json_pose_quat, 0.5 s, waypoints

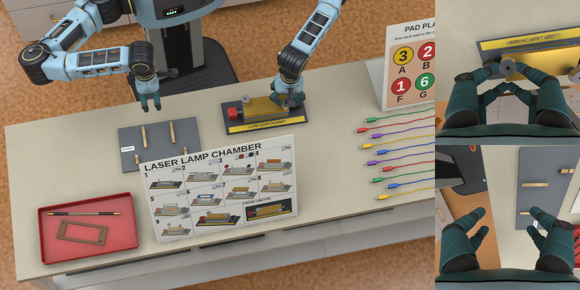R 350 -200 937, 0 0 -100, 98 -21 0, 70, tips 19 -43 131, 19 43 131, -19 43 131, -19 -43 131. L 486 185 892, 0 0 -100, -34 -94 0, 21, tips 19 19 130, 19 -18 130, -19 -6 126, -19 6 126. Base. Camera 1239 -310 2625, -36 13 -92, 36 93 -1
{"right": {"position": [0.350, -0.200, 0.937], "rotation": [0.000, 0.778, 0.628, 0.001], "gripper": 0.070, "thumb": [0.019, -0.043, 0.131], "index": [0.019, 0.043, 0.131], "middle": [-0.019, 0.043, 0.131], "ring": [-0.019, -0.043, 0.131]}, "left": {"position": [0.486, 0.185, 0.892], "rotation": [0.001, 0.985, -0.175, 0.001], "gripper": 0.021, "thumb": [0.019, 0.019, 0.130], "index": [0.019, -0.018, 0.130], "middle": [-0.019, -0.006, 0.126], "ring": [-0.019, 0.006, 0.126]}, "base": [0.000, 0.000, 0.000]}

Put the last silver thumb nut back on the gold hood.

{"right": {"rotation": [0.001, 0.778, 0.628, 0.001], "ring": [-0.019, -0.044, 0.131]}, "left": {"position": [0.506, 0.198, 0.891], "rotation": [0.002, 0.664, -0.748, -0.001], "gripper": 0.006, "thumb": [0.019, 0.005, 0.125], "index": [0.019, 0.004, 0.121], "middle": [-0.019, 0.003, 0.122], "ring": [-0.019, -0.002, 0.122]}}
